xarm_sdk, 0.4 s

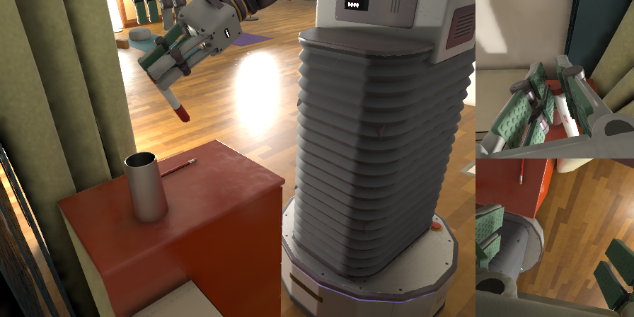R 528 -254 293, 0 0 -100, 0 -100 0, 112. L 661 -19 269, 86 -10 -50, 7 -95 31, 16. Camera 911 516 430, -52 -69 -50, -78 62 -5
right.set_servo_cartesian([527.8, -254.3, 292.6, -179.9, 0.1, 0.0])
right.set_gripper_position(849)
left.set_servo_cartesian([661.2, -18.8, 269.1, 148.4, -54.4, 30.7])
left.set_gripper_position(118)

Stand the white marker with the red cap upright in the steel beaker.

right.set_servo_cartesian([527.8, -254.2, 292.8, -180.0, 0.1, 0.0])
left.set_servo_cartesian([691.9, -25.6, 270.3, 142.5, -68.7, 25.3])
left.set_gripper_position(0)
